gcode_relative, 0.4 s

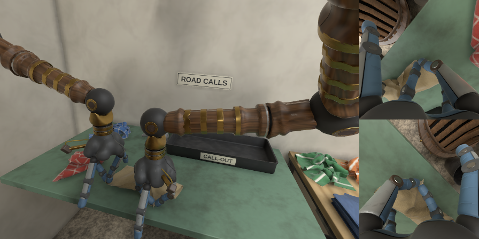R 378 -25 15, 0 0 -100, -1 100 0, 0, tips 0 -11 175, 116 0 177, 0 9 175, -118 0 176. L 402 163 43, 0 0 -100, 0 100 0, 0, tips 0 10 181, 126 0 173, 2 -3 181, -116 0 177. Base. Camera -42 -196 485, 90 22 -36, 26 -96 6

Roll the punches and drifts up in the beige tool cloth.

T1 G91 G1 X-0.2 Y-2.4 Z3.5
T2 G91 G1 X-0.5 Y-0.1 Z0.9
